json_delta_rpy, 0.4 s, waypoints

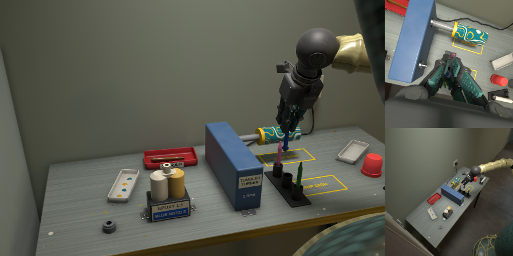R 676 -324 204, 40 -7 -91, -17 -98 0, 10. Camera -46 263 613, 83 -37 -43, -41 -91 -1

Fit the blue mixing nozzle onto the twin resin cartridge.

{"arm": {"position": {"x": 11.5, "y": 98.2, "z": 39.3}, "rotation": {"roll": 0.0, "pitch": 0.0, "yaw": -0.2}, "grip": 0.07}}
